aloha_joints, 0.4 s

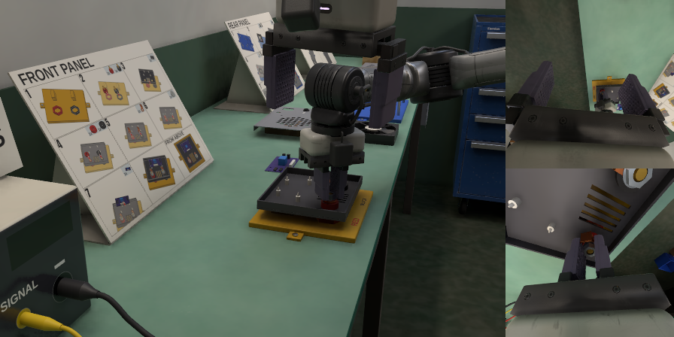R joints 65 46 -69 105 -106 96 124, 512 -240 62, 0 0 -100, -94 -33 0, 16. L joints 104 30 -87 91 103 -97 123, 547 114 294, 1 -5 -100, 87 -49 4, 94. Torso joints 240. Camera 585 619 410, 6 -94 -34, -100 -7 0
[1.823, 0.515, -1.518, 1.580, 1.806, -1.693, 2.149, 1.00, 1.128, 0.811, -1.203, 1.825, -1.850, 1.676, 2.172, 0.17, 0.240]

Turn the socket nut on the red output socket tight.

[1.823, 0.514, -1.518, 1.578, 1.806, -1.692, 2.149, 1.00, 1.078, 0.798, -1.134, 1.832, -1.887, 1.725, 2.900, 0.10, 0.240]
